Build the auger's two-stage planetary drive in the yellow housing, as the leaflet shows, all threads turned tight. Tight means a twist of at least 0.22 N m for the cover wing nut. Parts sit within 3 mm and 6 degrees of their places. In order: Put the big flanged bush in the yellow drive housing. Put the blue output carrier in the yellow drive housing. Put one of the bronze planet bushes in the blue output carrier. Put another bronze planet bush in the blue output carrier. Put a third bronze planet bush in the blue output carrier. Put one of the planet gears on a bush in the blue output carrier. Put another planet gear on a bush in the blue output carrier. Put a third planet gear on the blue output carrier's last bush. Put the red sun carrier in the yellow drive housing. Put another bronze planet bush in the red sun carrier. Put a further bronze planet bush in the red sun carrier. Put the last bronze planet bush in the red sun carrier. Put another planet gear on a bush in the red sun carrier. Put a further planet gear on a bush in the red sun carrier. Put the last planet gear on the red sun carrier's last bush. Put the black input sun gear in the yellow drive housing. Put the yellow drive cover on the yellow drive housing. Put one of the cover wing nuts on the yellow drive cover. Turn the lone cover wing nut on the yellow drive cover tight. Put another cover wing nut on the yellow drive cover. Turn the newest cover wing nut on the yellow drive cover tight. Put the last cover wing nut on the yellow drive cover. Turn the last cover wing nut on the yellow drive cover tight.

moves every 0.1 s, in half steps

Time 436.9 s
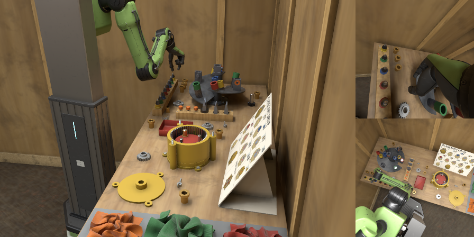C526 R493647722496599490573510568016t515525624i515569625m506543574r490541566e461625643

R500500498 B500500515
hold
R500500498
hold
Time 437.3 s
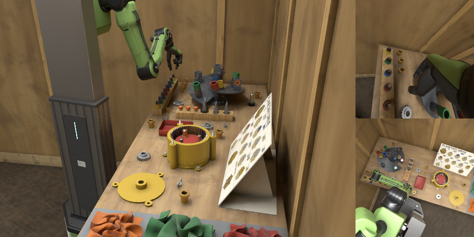C526 R491647725497599490571510570016t515525624i515569625m506543574r490541566e462625645

hold
hold
R508510487501500496500
R518522470501498492500
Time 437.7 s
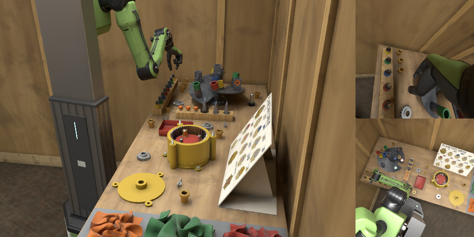C526 R492648724497599490571509570016t515525624i515569625m506543574r490541566e462624643

R531536448500496486500
R537544432502492484500
R537548418502486482500
R532546411504480482500
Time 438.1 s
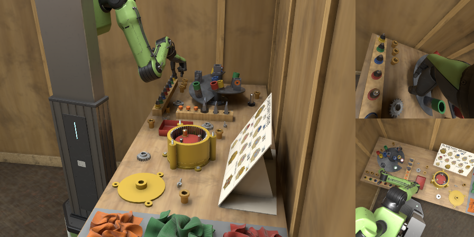C526 R499657710509599491567500574016t515525624i515569625m506543574r490541566e467619623

R518540410504474486500
R505534412503470492500
R490526418502468498500
R476522422501464504500
